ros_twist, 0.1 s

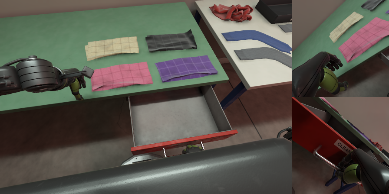R 151 -205 709, 32 1 -95, 95 1 32, 0, tips 15 39 124, 20 51 125, 4 48 124, -12 52 121, -28 55 109. L 412 184 936, -9 1 -100, -100 -2 9, 46, tips 15 -16 124, 21 -77 125, 4 -77 125, -13 -78 122, -27 -80 109. Base. Head -10 60. Camera 87 -11 1393, 49 -8 -87, -17 -99 0

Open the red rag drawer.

right_twist: {linear: {x: -0.011, y: -0.001, z: 0.000}, angular: {x: -0.04, y: 0.01, z: 0.00}}
right_gripper: {position: 0.000}
right_thumb: {thumb_x: 0.000, thumb_y: 0.000, thumb_z: 0.000}
right_index: {index_x: 0.000, index_y: 0.000, index_z: 0.000}
right_middle: {middle_x: 0.000, middle_y: 0.000, middle_z: 0.000}
right_ring: {ring_x: 0.000, ring_y: 0.000, ring_z: 0.000}
right_little: {little_x: 0.000, little_y: 0.000, little_z: 0.000}
left_twist: {linear: {x: 0.000, y: 0.000, z: 0.000}, angular: {x: 0.00, y: 0.00, z: 0.00}}
left_gripper: {position: 0.046}
left_thumb: {thumb_x: 0.000, thumb_y: 0.000, thumb_z: 0.000}
left_index: {index_x: 0.000, index_y: 0.000, index_z: 0.000}
left_middle: {middle_x: 0.000, middle_y: 0.000, middle_z: 0.000}
left_ring: {ring_x: 0.000, ring_y: 0.000, ring_z: 0.000}
left_little: {little_x: 0.000, little_y: 0.000, little_z: 0.000}
cmd_vel: {linear: {x: 0.000, y: 0.000}, angular: {z: 0.00}}
head: {pan: 0.00, tilt: 0.00}
